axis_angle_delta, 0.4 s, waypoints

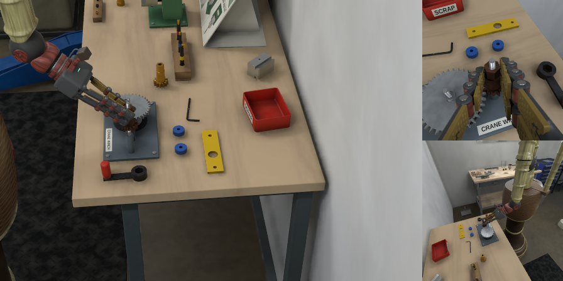R 483 -5 98, 65 -48 -59, -59 -81 0, 22. Camera 69 -1293 1181, 34 67 -66, 90 -44 1

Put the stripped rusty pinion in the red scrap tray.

position: 0.3 -0.1 8.6; rotation: 0.97 -0.17 -0.16 0.5; gripper: 1.3
